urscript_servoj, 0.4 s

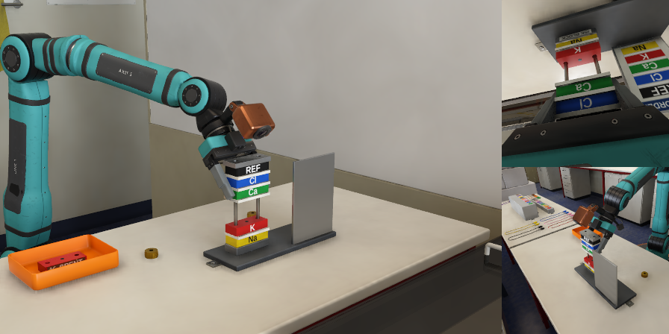R joints 4 2 99 -16 41 24, 811 -92 144, 60 -22 -77, 34 94 0, 88. Camera 1418 -1216 521, -45 85 -25, 88 47 0
servoj([0.0698, 0.0379, 1.7305, -0.2727, 0.7113, 0.4233])
rq_move(52)

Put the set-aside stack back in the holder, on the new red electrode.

servoj([0.0697, 0.0438, 1.7770, -0.2913, 0.6604, 0.4472])
rq_move(77)
